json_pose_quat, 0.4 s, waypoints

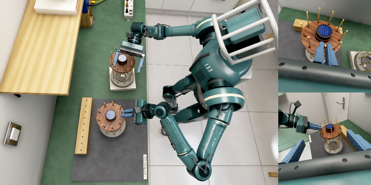R 512 72 1206, 20 94 -28, 98 -21 0, 110. L 511 277 1109, 80 -3 -60, -3 -100 1, 7. Base. Camera 499 523 1972, -6 -39 -92, -100 -4 9
{"right": {"position": [0.512, 0.072, 1.206], "rotation": [0.378, -0.622, -0.505, -0.465], "gripper": 0.110}, "left": {"position": [0.511, 0.277, 1.109], "rotation": [0.010, 0.894, -0.013, 0.448], "gripper": 0.007}, "base": [0.000, 0.000, 0.000]}

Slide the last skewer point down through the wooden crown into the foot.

{"left": {"gripper": 0.018}}
